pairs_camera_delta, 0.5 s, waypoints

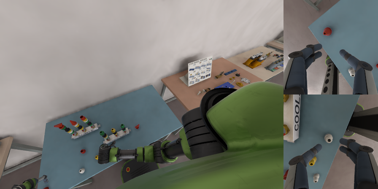R -250 479 765, 10 67 73, 74 44 -51, 45, tips 0 -32 145, 12 31 146, -12 30 147. L -664 622 626, -3 70 71, 19 -69 69, 45, tips 0 32 145, 12 -31 147, -12 -31 147. Base. Camera 1788, 0 -61 -79

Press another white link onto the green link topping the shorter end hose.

R: position x=-5 y=+20 z=+21 rotation rx=+0.0 ry=-1.9 rz=-1.8 grip=+1 thumb thumb_x=+0 thumb_y=+0 thumb_z=+0 index index_x=+0 index_y=+0 index_z=+0 middle middle_x=+0 middle_y=+0 middle_z=+0 | L: position x=+117 y=-31 z=+53 rotation rx=-0.2 ry=+4.8 rz=+6.3 grip=+1 thumb thumb_x=+0 thumb_y=+0 thumb_z=+0 index index_x=+0 index_y=+0 index_z=+0 middle middle_x=+0 middle_y=+0 middle_z=+0 | base forward=+0 left=+0 turn_left=+0.0
